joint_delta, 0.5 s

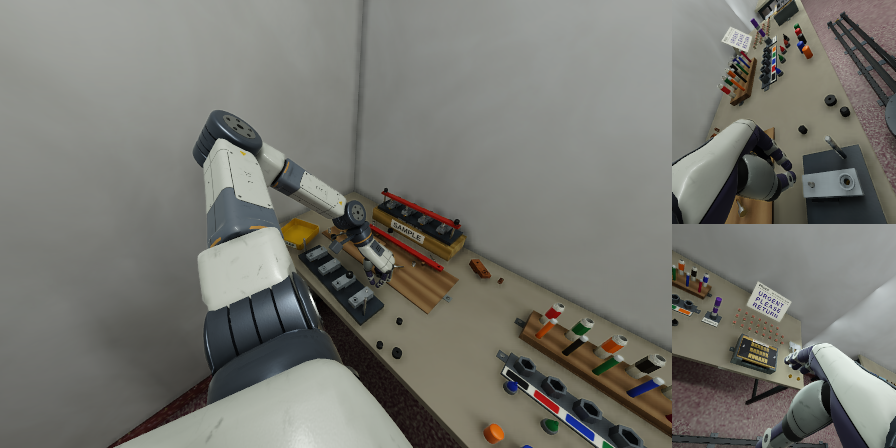R joints -50 83 105 110 96 -107 14, 339 -498 433, 0 0 -100, 100 0 0, 96, tips 15 -12 123, 21 106 124, 4 106 125, -13 107 122, -28 104 102. L joints 10 109 -47 112 -33 32 96, 363 432 78, 0 0 -100, -59 81 0, 0, tips 15 -39 124, 16 -55 126, 6 -44 74, -10 -40 66, -21 -39 60. Torso joints 738. Base. Head 67 36. Camera 85 80 609, 32 74 -59, 92 -40 0

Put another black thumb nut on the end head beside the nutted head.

R500500500499500500499500 L442545565590477418595521t500517500i499483500m500500500r500500500l500500500 B500500500
